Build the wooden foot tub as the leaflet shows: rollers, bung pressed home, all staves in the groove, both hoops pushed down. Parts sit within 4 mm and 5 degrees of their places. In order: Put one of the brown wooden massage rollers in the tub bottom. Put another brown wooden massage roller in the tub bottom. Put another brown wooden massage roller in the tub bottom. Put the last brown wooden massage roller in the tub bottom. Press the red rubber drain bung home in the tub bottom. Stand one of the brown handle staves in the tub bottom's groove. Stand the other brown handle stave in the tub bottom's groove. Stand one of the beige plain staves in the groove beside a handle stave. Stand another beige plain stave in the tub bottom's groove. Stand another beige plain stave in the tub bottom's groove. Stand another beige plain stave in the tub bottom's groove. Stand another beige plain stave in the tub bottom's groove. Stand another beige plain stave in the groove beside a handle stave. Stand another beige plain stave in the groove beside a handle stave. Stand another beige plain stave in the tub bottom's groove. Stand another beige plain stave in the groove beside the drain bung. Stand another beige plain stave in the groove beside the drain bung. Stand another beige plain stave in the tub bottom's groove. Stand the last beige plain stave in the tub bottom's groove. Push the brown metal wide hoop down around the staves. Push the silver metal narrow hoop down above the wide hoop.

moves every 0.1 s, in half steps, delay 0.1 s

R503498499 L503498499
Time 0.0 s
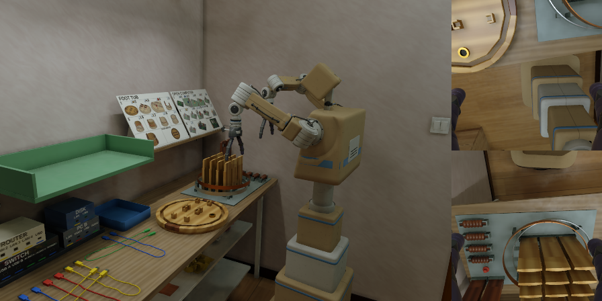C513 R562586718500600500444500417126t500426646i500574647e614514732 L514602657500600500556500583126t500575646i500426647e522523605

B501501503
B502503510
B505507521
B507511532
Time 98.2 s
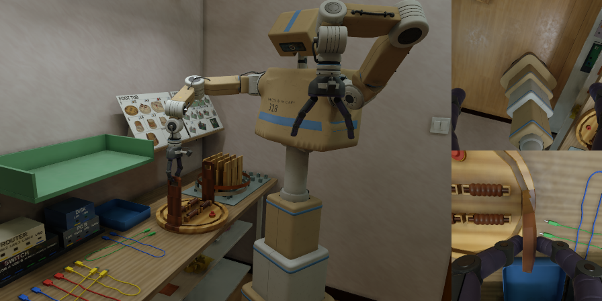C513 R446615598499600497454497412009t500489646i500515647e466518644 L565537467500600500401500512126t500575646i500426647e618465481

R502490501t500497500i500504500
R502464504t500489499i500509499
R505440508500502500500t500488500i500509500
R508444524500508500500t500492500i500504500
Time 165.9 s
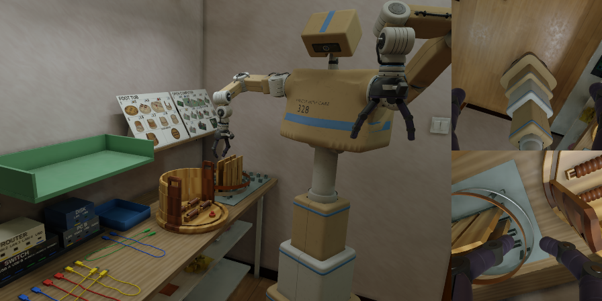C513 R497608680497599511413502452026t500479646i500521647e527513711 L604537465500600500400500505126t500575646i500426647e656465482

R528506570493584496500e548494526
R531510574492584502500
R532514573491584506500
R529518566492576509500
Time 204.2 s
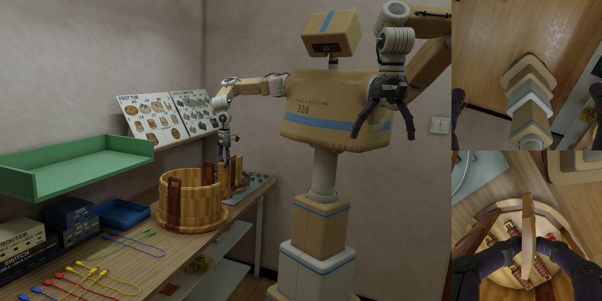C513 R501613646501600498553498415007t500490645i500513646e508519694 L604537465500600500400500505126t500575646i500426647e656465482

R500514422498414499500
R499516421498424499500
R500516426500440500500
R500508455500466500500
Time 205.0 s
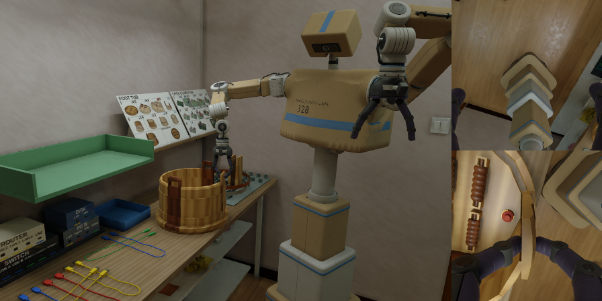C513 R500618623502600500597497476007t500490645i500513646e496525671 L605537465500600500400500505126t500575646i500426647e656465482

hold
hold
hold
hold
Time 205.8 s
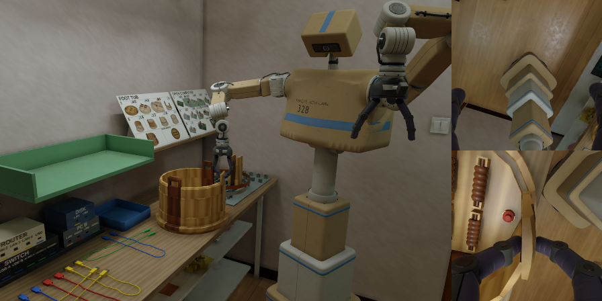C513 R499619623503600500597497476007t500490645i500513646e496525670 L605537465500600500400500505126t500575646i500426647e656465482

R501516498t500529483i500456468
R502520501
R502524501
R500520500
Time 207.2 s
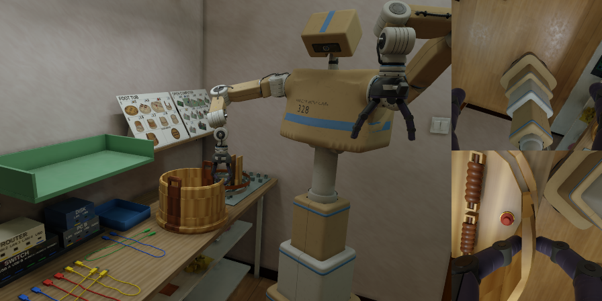C513 R499627622503600500597497475011t500488645i500515646e496529668 L605537465500600500400500505126t500575646i500426647e656465482

Rt500491500i500506500
hold
Ri500503500
hold
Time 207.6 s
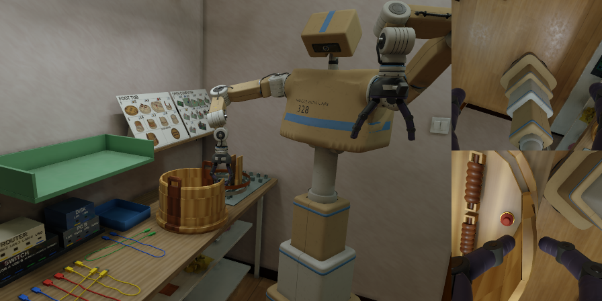C513 R499627622503600500597497475026t500479645i500521646e496529668 L605537465500600500400500505126t500575646i500426647e656465482

R502496501
R502490501
R501462503t500500501
R501438506
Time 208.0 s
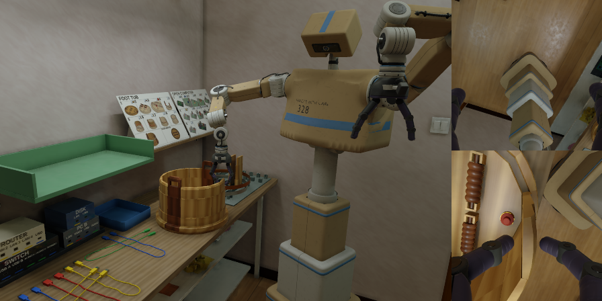C513 R499624622503600500597497475026t500478646i500521646e496528669 L604537465500600500400500505126t500575646i500426647e656465482

R505444525500502500500
R512462548500504500500
R520480584502506501500
R526488612502506501500
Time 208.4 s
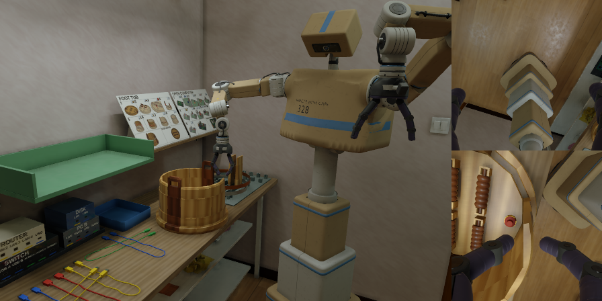C513 R501615632502600500596498472026t500478646i500521646e500523680 L605537465500600500400500505126t500575646i500426647e656465482

R529492628500508500500
R531492634500508500500
R533492633502508501500
R533492630502508501500
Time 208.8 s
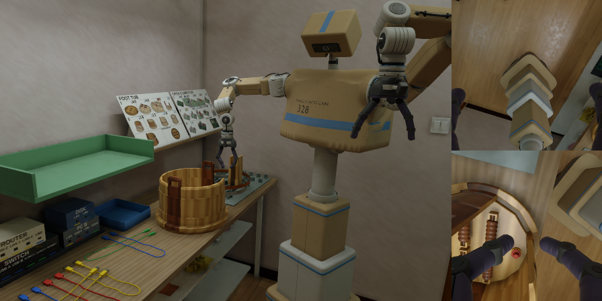C513 R507614658502600500594498467026t500478646i500521646e516517703 L605536465500600500400500505126t500575646i500426647e656465482

R532494632500508500500e610464580
R531494629500508500500e611472564
R531494629502508501500
R532496628502508501500
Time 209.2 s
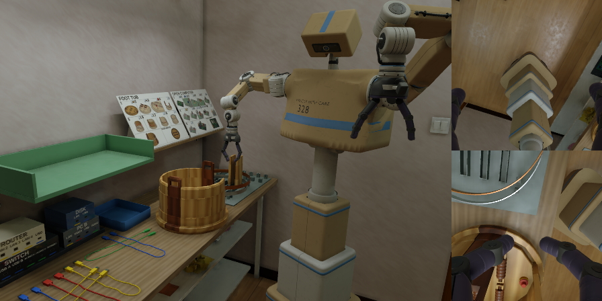C513 R513613686501600500592499461026t500478646i500521646e540510717 L605536465500600500400500505126t500575646i500426647e656465482

R534496629502508501500
R533494630499508502500
R535496631499508502500e564482508
R534496629501508503500e550488504
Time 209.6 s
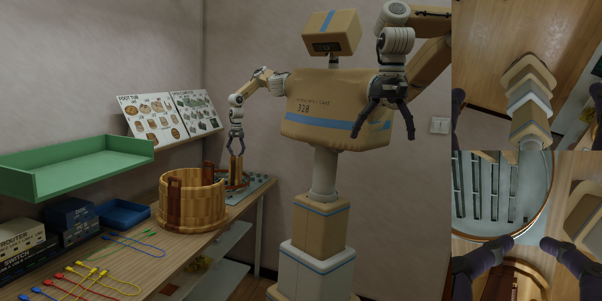C513 R519613713501600499590499456026t500478646i500521646e556504721 L604537465500600500400500505126t500575646i500426647e656465482

R533496623502508501500e537492502
R528498608502508501500e518504502
R520516580e503514502
R515532547502502501500
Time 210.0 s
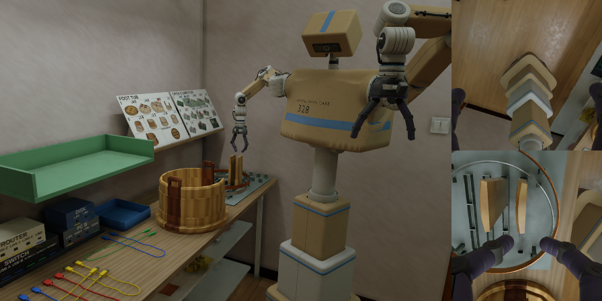C513 R525614736500600499587499451026t500478646i500521646e561505721 L605536465500600500400500505126t500575646i500426647e656465482

R506526520
hold
hold
hold
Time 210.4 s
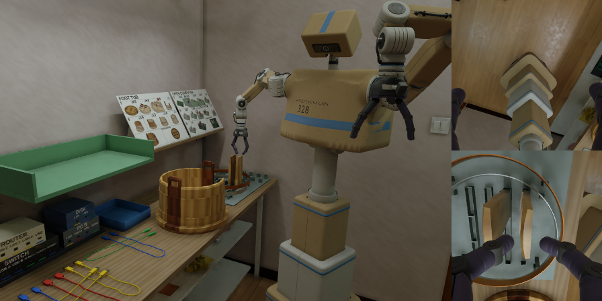C513 R525618738500600500587500451026t500478646i500521646e559507721 L604536465500600500400500505126t500575646i500426647e656465482

hold
hold
R504498498
hold
hold
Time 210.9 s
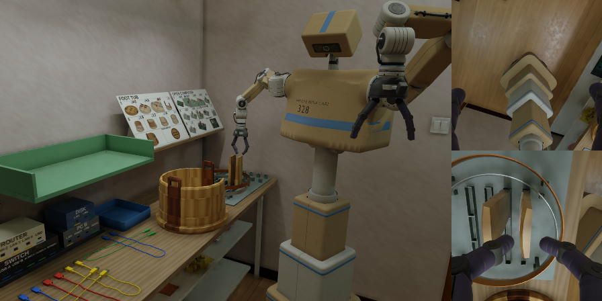C513 R526618738500600500587500451026t500478646i500521646e560507721 L604537465500600500400500505126t500575646i500426647e656465482

hold
R502504497
R502514497
R501526498
R502534501
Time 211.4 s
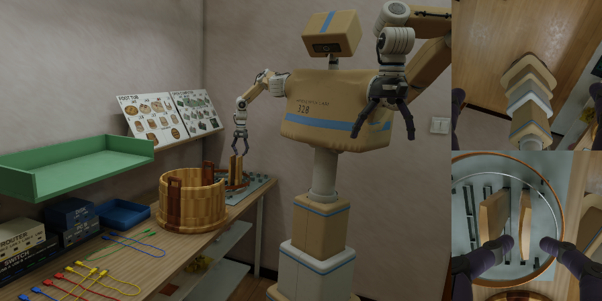C513 R525620738500600500587500451026t500478646i500521646e559508721 L604537465500600500400500505126t500575646i500426647e656465482

R502532501
R503522499
R503510499
hold
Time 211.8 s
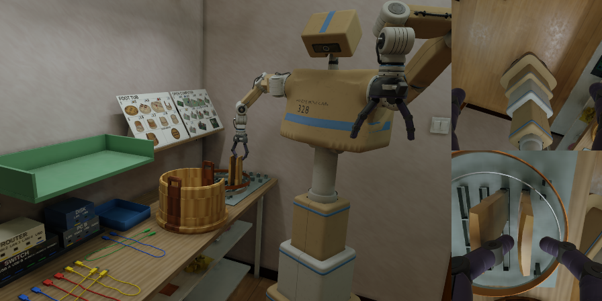C513 R525627738500600500587500451026t500478646i500521646e557513721 L604537465500600500400500505126t500575646i500426647e656465482

R503498499
hold
Rt500506500i500496501
hold
Rt500506499i500495500
Rt500506500i500494500
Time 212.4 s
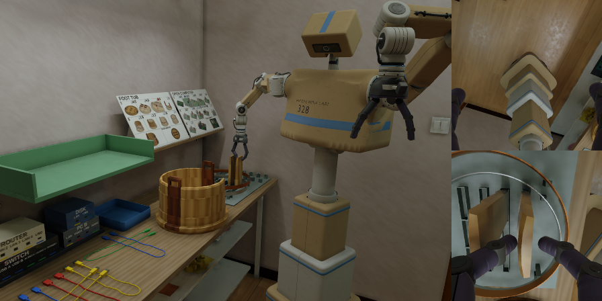C513 R525627738500600500587500451018t500484646i500518647e557514721 L604537465500600500400500505126t500575646i500426647e656465482

Rt500505500i500494500
Rt500505500i500494500
Rt500506497i500490496
Rt500518490i500472485
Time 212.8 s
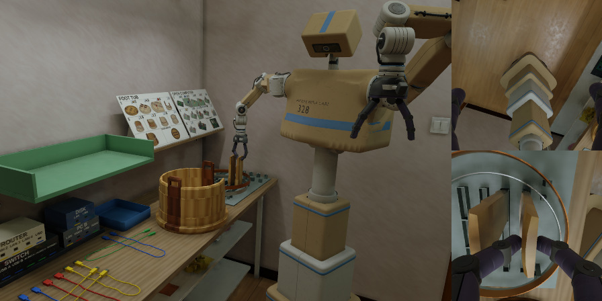C513 R525627738500600500587500451010t500488647i500515648e557514721 L604537465500600500400500505126t500575646i500426647e656465482

Rt500529482i500459471
Rt500531480i500456468
R503492499t500531480i500456468
R502466497
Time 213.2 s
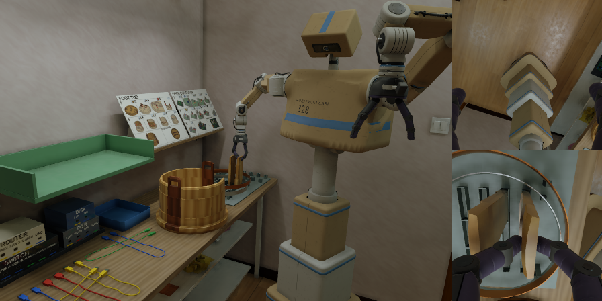C513 R525627738500600500587500451007t500490645i500513646e557513721 L604537465500600500400500505126t500575646i500426647e656465482

R498436489500502500500t500530481
R484424469500504500500
R469430445499508502500e511466498
R453442418499524502500
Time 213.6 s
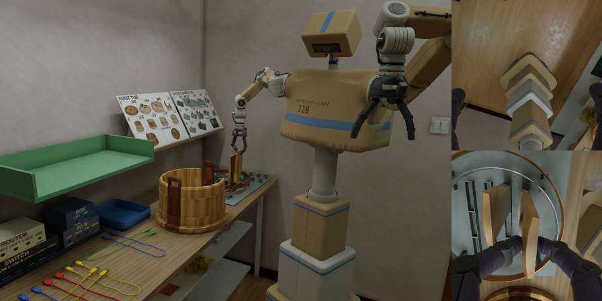C513 R522614732500600500586500449007t500490645i500513646e560504721 L605537465500600500400500505126t500575646i500426647e656465482

R443454399498544499500
R441466391498558499500
R442474387498566499500
R447482383498574499500e437530491
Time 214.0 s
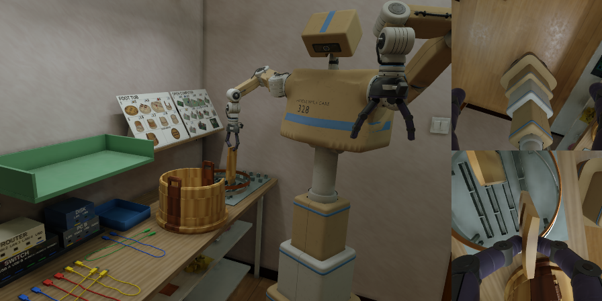C513 R509606710500600500561500420007t500490645i500513646e552505720 L604537465500600500400500505126t500575646i500426647e656465482

R456490384498580499500
R465498387497582501500
R476504392497584501500
R487510399497584501500
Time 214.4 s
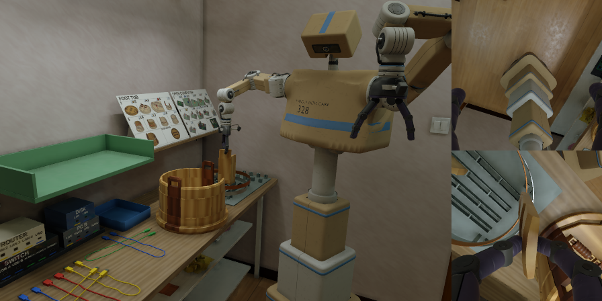C513 R501606687500600500508500400007t500490645i500513646e538511716 L604537465500600500400500505126t500575646i500426647e656466482

R492512402497586501500
R496516407497584501500
R500518412497582501500
R500518415497584501500
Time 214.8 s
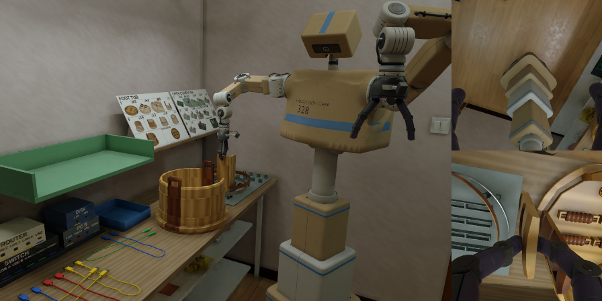C513 R499609669499600499456499410007t500490645i500513646e526514711 L604537465500600500400500505126t500575646i500426647e656466482

R502518418497584501500
R502520418497584501500e434518436
R505520422499580502500e437516431
R505520422499568502500
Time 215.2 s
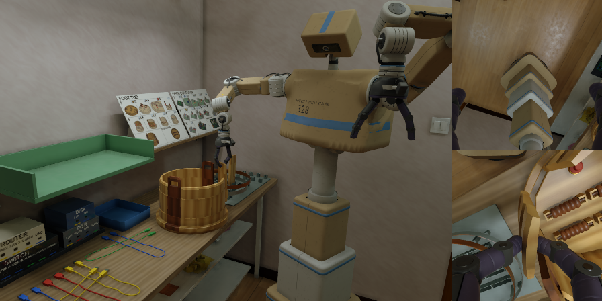C513 R499615650498600499410498457007t500490645i500513646e509519696 L604536465500600500400500505126t500575646i500426647e656465482

R504520427499552502500
R504510453499528502500
hold
hold
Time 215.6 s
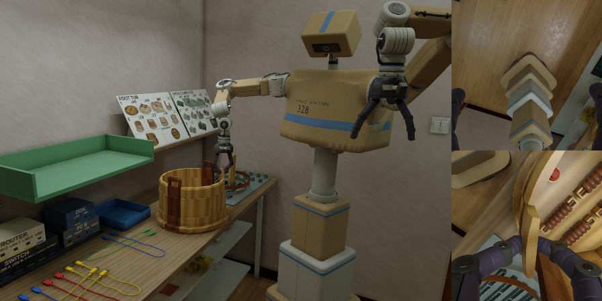C513 R499618639497600500402497479007t500490645i500513646e503522686 L604537465500600500400500505126t500575646i500426647e656465482

hold
hold
hold
R500498500
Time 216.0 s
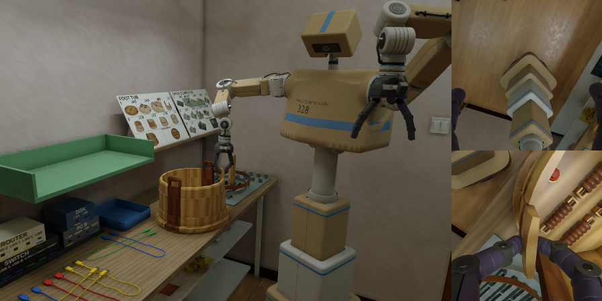C513 R499618639497600500402497479007t500490645i500513646e503522686 L605537465500600500400500505126t500575646i500426647e656465482

R501498503
R502496504500502500500
hold
R502496501
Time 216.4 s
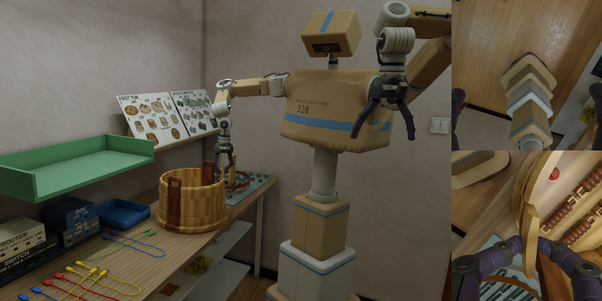C513 R499618640497600500402497480007t500490645i500513646e503522686 L605537465500600500400500505126t500575646i500426647e656465482

hold
R503502499500498500500
R507508497499496502500
R507512497
